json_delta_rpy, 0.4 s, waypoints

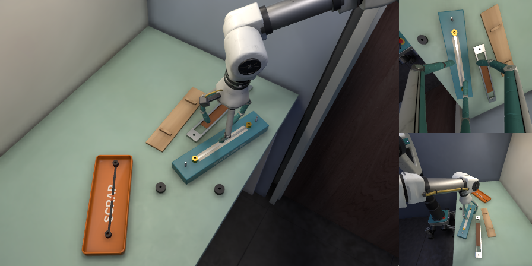R 462 -337 95, 11 -3 -99, 52 -85 9, 65, tips 0 -39 200, 33 20 200, -34 20 199. Base. Camera 250 208 881, 26 -51 -82, -86 -51 5

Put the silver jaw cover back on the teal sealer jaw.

{"arm": {"position": {"x": 19.3, "y": -52.4, "z": 5.1}, "rotation": {"roll": 8.6, "pitch": -2.4, "yaw": -57.8}, "thumb": {"thumb_x": 0.0, "thumb_y": -0.1, "thumb_z": -0.5}, "index": {"index_x": 0.0, "index_y": 0.1, "index_z": -0.2}, "middle": {"middle_x": 0.1, "middle_y": -0.2, "middle_z": 0.0}}}
